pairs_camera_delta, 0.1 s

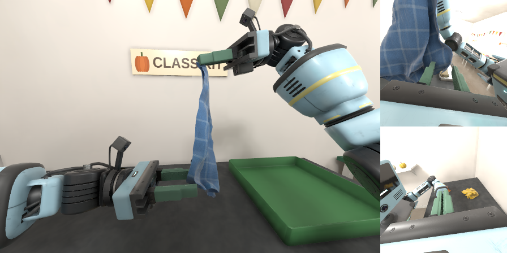R 30 -149 284, -96 24 -16, -21 -20 96, 2. L 1 109 251, 100 -7 -1, 1 21 -98, 41. Base. Head -6 12. Camera 370, 0 -98 -20

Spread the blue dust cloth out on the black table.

R: position x=+0 y=+0 z=+0 grip=+3 | L: position x=+0 y=+0 z=+0 grip=-40 | base forward=+0 left=+0 turn_left=+0.0 | head pan=+0.0 tilt=+0.1
